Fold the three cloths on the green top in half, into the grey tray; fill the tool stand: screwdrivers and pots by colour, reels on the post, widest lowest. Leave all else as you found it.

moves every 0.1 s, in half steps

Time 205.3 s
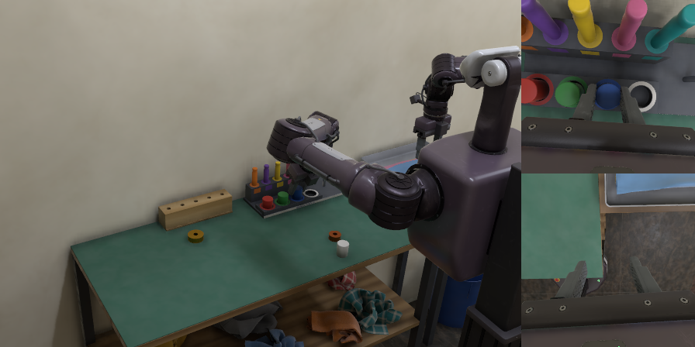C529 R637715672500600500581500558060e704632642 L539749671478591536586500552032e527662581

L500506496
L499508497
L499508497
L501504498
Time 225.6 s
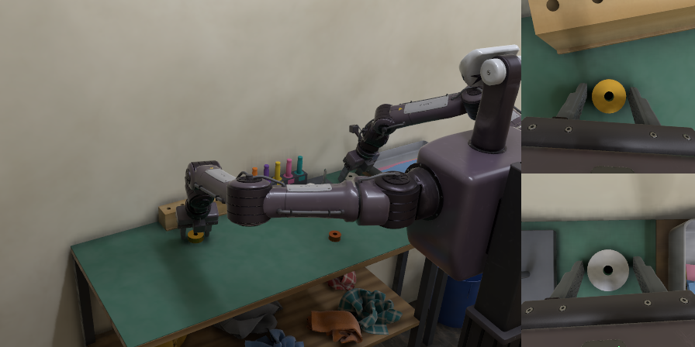C529 R587758712475591534581500559069e664661655 L465758619489591541596500527053e505670526

hold
L503496499500500500495
hold
L503496499500500500495
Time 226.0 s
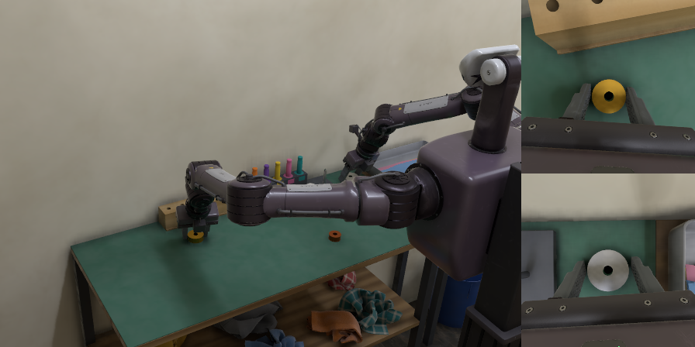C529 R587758712475591534581500559064e664661655 L465758619489591541596500527045e505670526

R504498497500500500495 L503498499
L503498499500500500495
R503498499500500500495
hold
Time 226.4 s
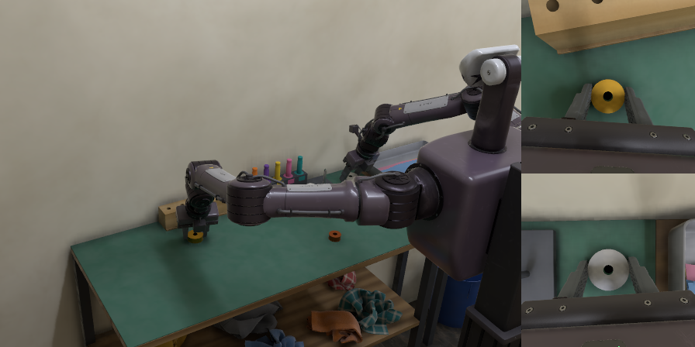C529 R587758712475591534581500559055e663661655 L465758619489591541596500527044e505670526

R503498499500500500495
hold
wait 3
R504486497 L503488499
R504470497 L503478499
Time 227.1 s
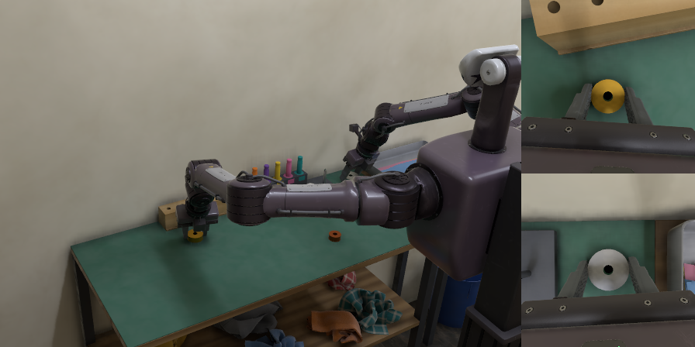C529 R587756712475591534581500559055e664661655 L465757619489591541596500527044e505670526

R503456499 L503468499
R503448499 L503460499
R504444497 L503458499500498500500
R504444497 L504460497
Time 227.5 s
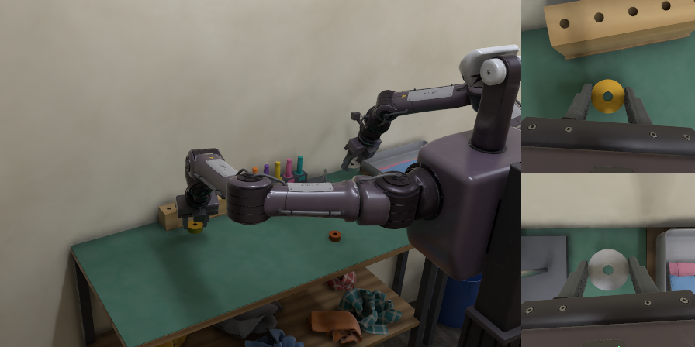C529 R587745712475591534581500559055e666655655 L465749619489591540596500527044e505668525

R501444498 L505460498
R496446495 L510460503
R481456485 L523458508
R464468474 L538458514
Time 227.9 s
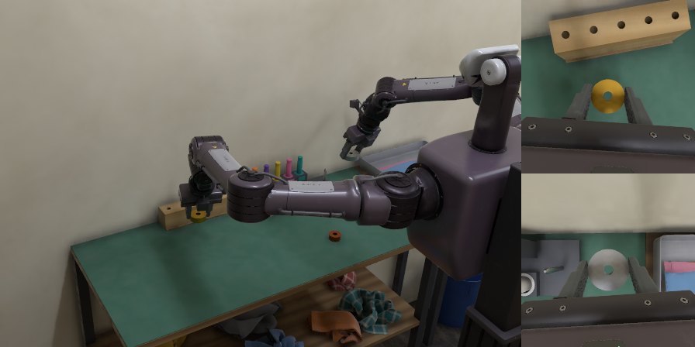C529 R583735709475591534581500559055e666651653 L468740620488591540596500528044e505666524

R453482465e457496488 L549464518
R446492461e449498486 L557472520e503488511
R443498458502500501500e449504486 L561472522
R443496458e447506485 L563472523
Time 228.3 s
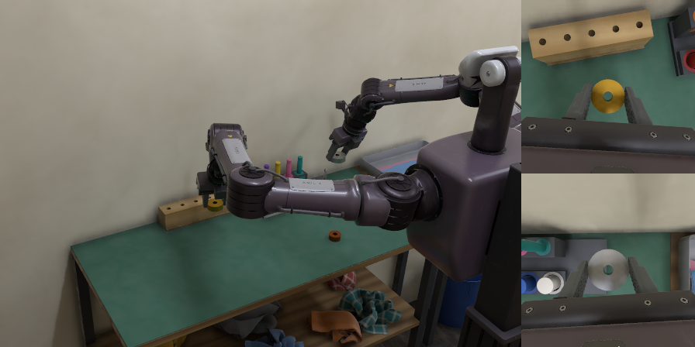C529 R571733701475591534581500559055e657649651 L480734625488591540596500528044e505664524

R450500462e450508484 L560476524
R460504469 L554480522
R477508483 L545486518
R493510492 L537494516
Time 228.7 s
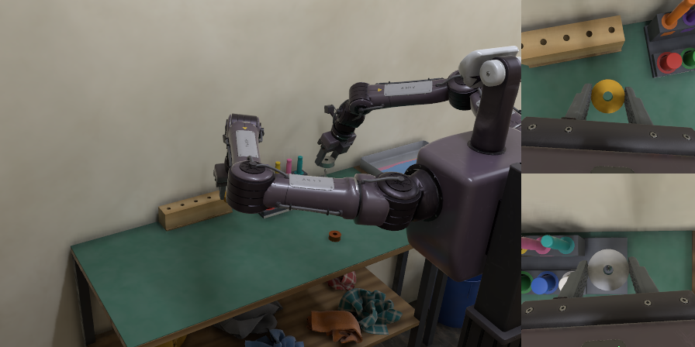C529 R563735696475591535581500558055e649651648 L491730630488591540596500528044e505663528

R502510496 L534498514
R504510497 L532498513
R503508499 L524498511
R503504499 L517498507
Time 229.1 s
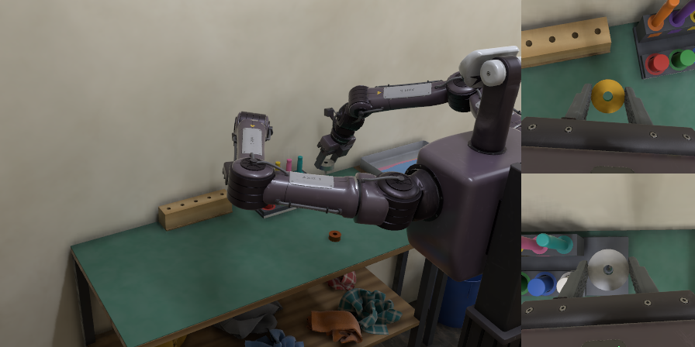C529 R563737696475590534581500559055e648652648 L496731633488591540596500528044e505662530

L511498501
hold
hold
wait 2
R503502499
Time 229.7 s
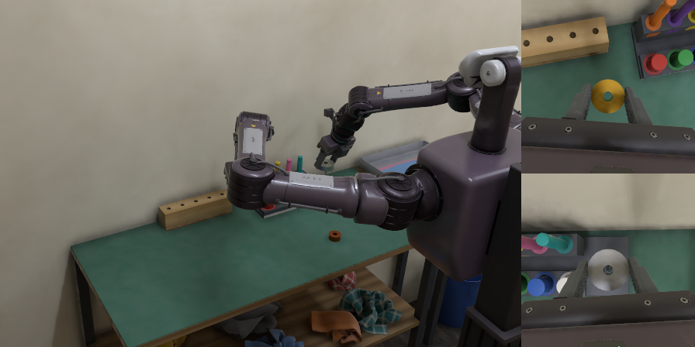C529 R563737695475590534581500559055e648652648 L497731633489591540596500528044e505663531

R503504499
R504506497
R505508498
R505510498
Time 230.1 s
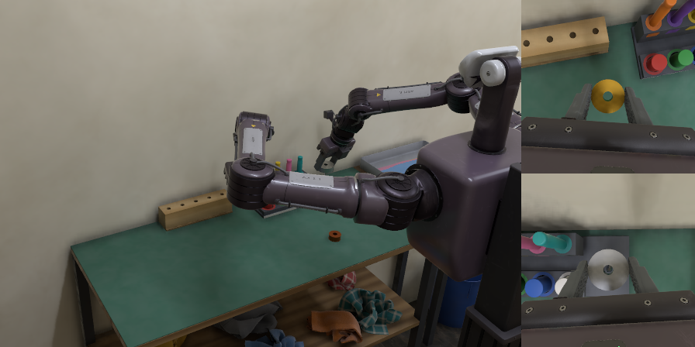C529 R563739695475591534581500559055e648654649 L497731633489591540596500527044e505663531

R503508499
R503508499
R504510497
R504510497
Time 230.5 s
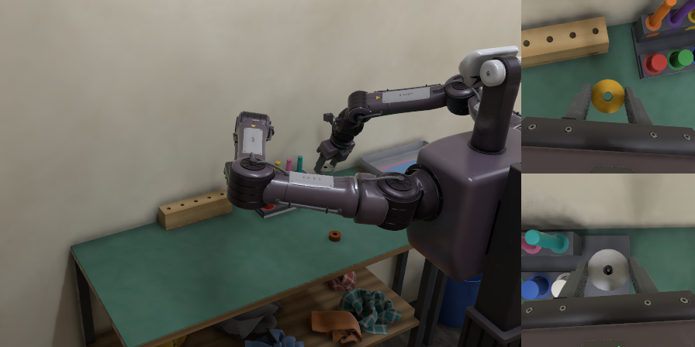C529 R563742696475590535581500559055e648655649 L497731633489591540596500527044e505662531

R504508497
R503508499
R503508499
R503508499
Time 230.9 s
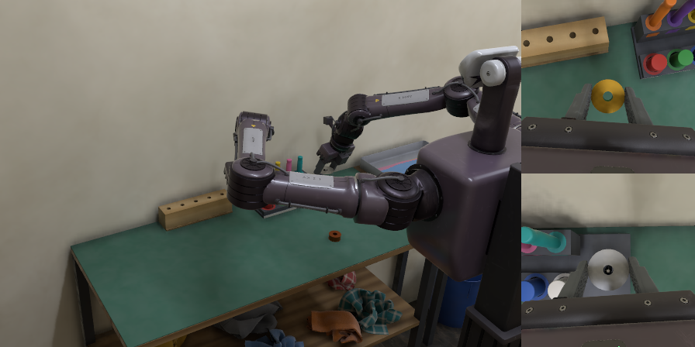C529 R563744695475591534581500559055e648657649 L497731633489591540596500527044e505662531

R504508497
R504508497
R504508500
R503508499
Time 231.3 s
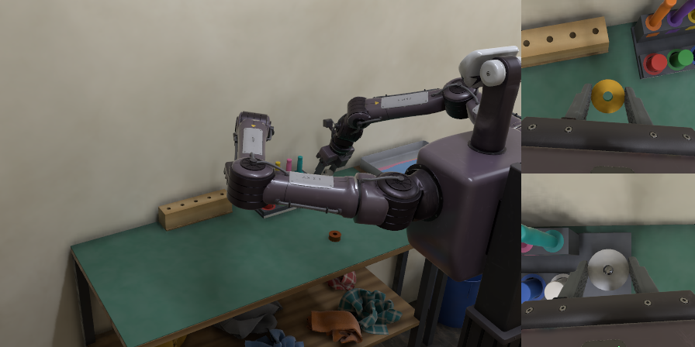C529 R563747695475591534581500559055e647658649 L497731633489591540596500527044e505662531

R503508499
R504508497
R504508497
R504510497
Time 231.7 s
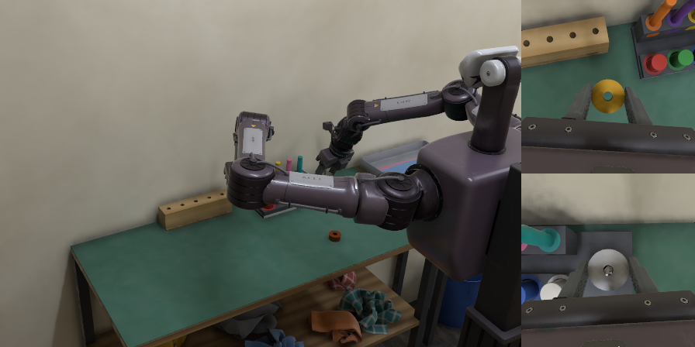C529 R563749695475590535581500559055e647659649 L497731633489591540596500527044e505663531

R503510499
R503508499
R504508497
R504508497e487504495
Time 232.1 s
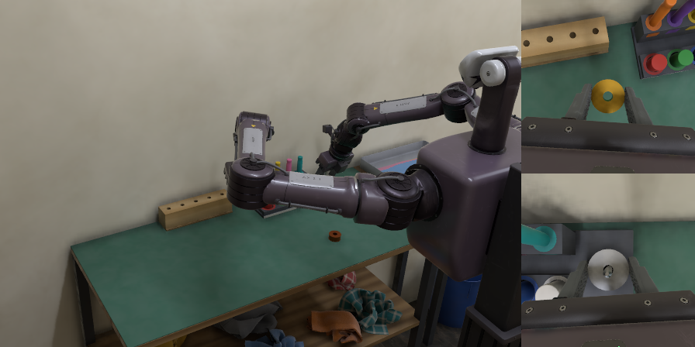C529 R563752695475591534581500559055e647661649 L497731633489591540596500527044e505662531

R503508499
R503506499
R504508497
R503510499
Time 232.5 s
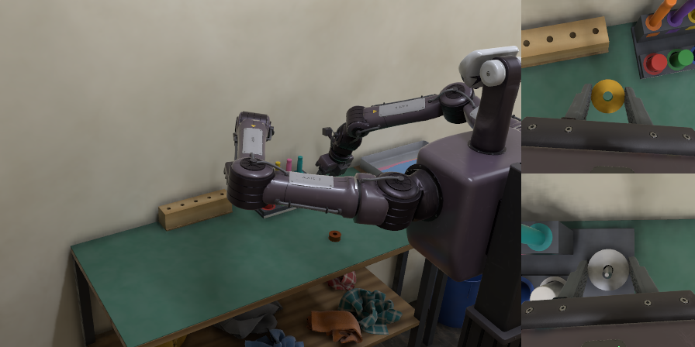C529 R563754695475590534581500559055e646661649 L497731633489591540596500527044e505663531

R503510499
R504508497
R504508497
R504498497
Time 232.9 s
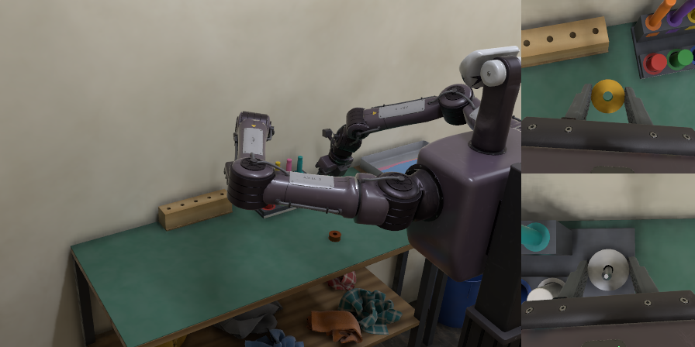C529 R563755696475590535581500558055e646662649 L497730633488591541596500527044e505662531

hold
hold
hold
hold
hold
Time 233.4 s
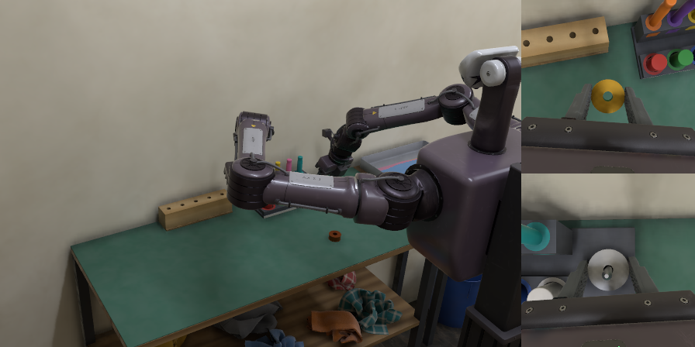C529 R563755696475590535581500559055e646662649 L497731633489591540596500527044e505663531

R504498497500500500510
R504498497500502500509
hold
R503498499
hold
